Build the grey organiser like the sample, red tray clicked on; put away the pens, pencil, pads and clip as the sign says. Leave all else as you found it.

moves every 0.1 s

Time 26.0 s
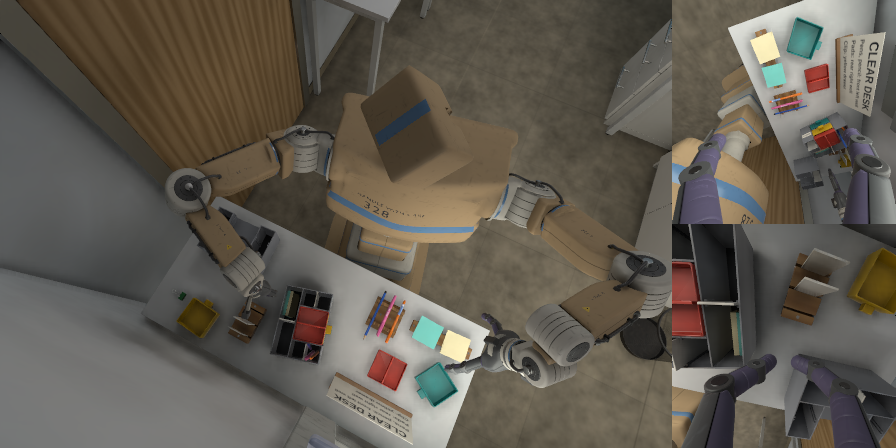C572 R444787292497600500402497520015t500484646i500516647e418696334 L575732256476596516435496424126t500575646i500426647e631671282

hold
hold
hold
hold
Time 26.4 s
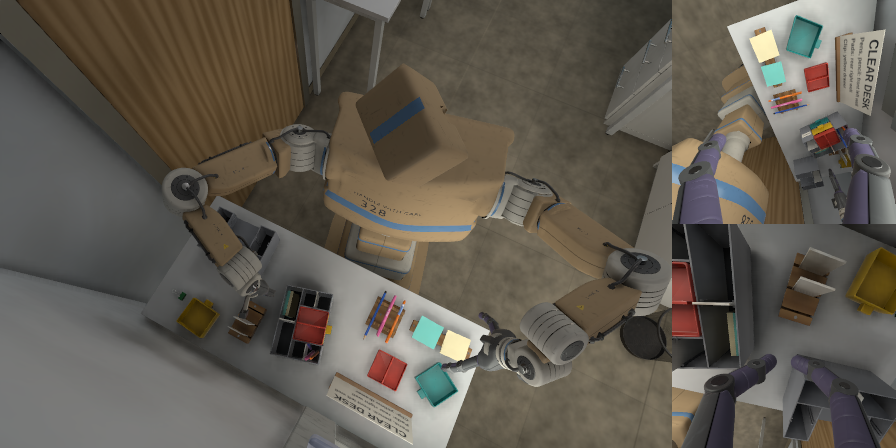C572 R443788292497600500402497521015t500484646i500516647e418696333 L574732256476596516435497424126t500575646i500426647e631671282

hold
hold
hold
hold
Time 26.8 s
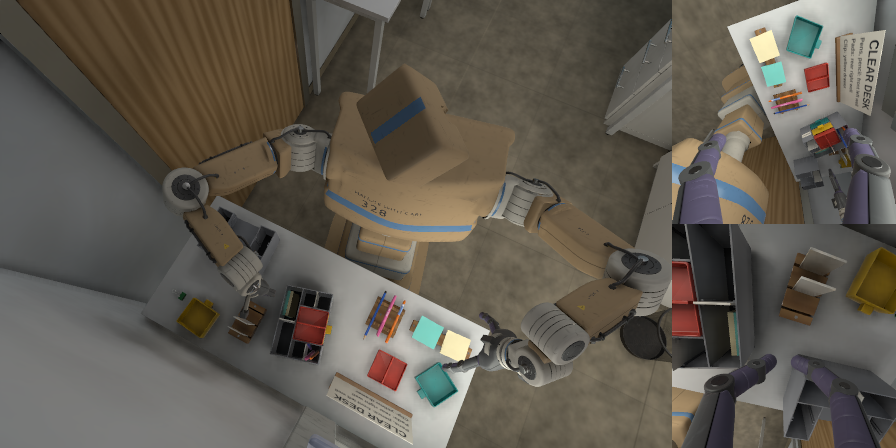C572 R443788292497600500402497521015t500484646i500516647e418696333 L574732256476596516435497424126t500575646i500426647e631671282

R497497496500512500500
R494496491499524500500
R493495488499531500500
R492494487499534499500
